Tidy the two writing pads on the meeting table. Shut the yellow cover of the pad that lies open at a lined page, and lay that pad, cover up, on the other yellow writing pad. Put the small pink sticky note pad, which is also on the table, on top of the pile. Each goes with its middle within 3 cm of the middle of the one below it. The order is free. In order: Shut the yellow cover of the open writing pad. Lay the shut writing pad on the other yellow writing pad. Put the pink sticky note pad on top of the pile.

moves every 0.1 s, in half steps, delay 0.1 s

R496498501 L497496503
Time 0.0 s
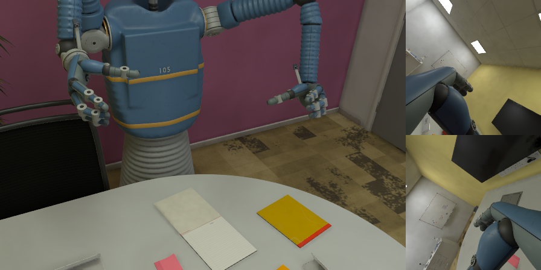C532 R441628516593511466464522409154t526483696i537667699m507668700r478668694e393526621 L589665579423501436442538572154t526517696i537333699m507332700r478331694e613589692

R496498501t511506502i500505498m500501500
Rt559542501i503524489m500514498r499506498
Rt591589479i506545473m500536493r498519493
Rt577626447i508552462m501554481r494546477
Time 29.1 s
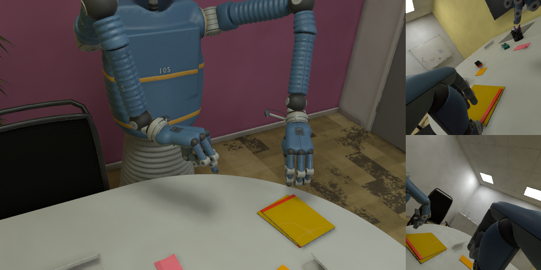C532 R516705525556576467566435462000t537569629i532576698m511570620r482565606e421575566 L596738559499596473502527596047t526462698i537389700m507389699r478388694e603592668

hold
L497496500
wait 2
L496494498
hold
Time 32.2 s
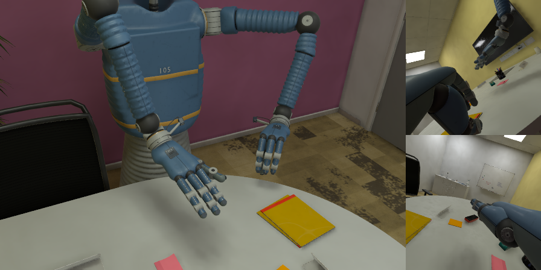C532 R503725503533594489539475411041t592666618i546721664m507744662r470731656e422576567 L566740577475570433525571566038t526457698i537393699m507393700r478392694e620623688

R464542444529536510500i501507491 L453504531479516506500
R464540444529536510500 L470502520487510506500
R466540443529534510500i500500499 L482500510
R466544443529534510500i500500499
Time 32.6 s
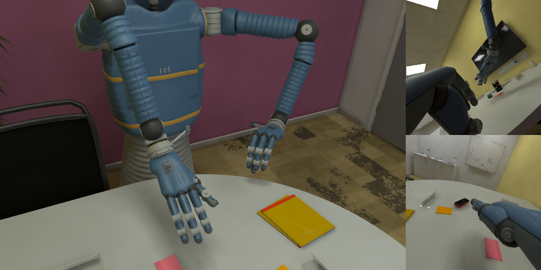C532 R497733494526596501522495403042t592666618i546722663m507744662r470731656e428578568 L561741580469564429526577558038t526457698i537393699m507393700r478392694e620630687

R466548443528534508500i500506493
R470560447525532508500
R475572456518528506500 L497496503500502500500
R484578471511520507500i500500499
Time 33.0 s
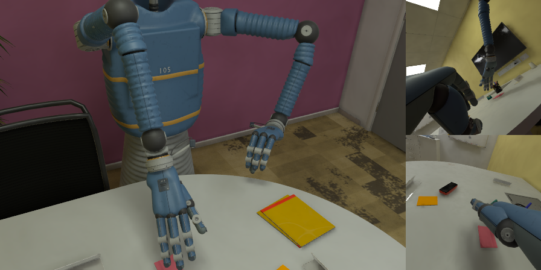C532 R493742487524596513506512401044t592666618i546727658m507744662r470731656e438587569 L560741580469564430526577558038t526457698i537393699m507393700r478392694e620630687

R489572486i500500499
R493552495i500500499
R494528499i501506492
R496510501
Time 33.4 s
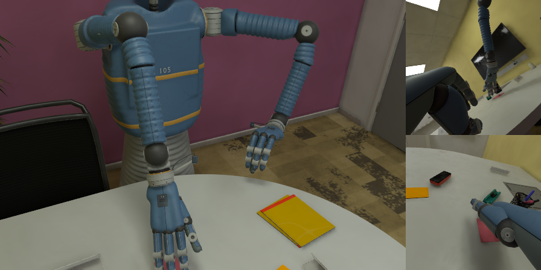C532 R492752485523596514501514401042t592666618i546722663m507744662r470731656e443596568 L560741580469564430526577558038t526457698i537393699m507393700r478392694e620630687

R496502501497500500500
hold
hold
hold
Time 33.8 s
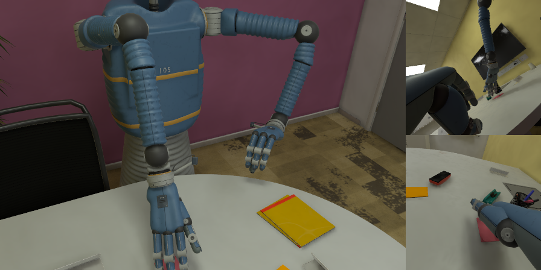C532 R491753485523597513501513401043t592666618i546725660m507744662r470731656e444596568 L560741580469564430526577558038t526457698i537393699m507393700r478392694e620630687

hold
L498496501
hold
L500496500
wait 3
R496516501500498500500
R491534502
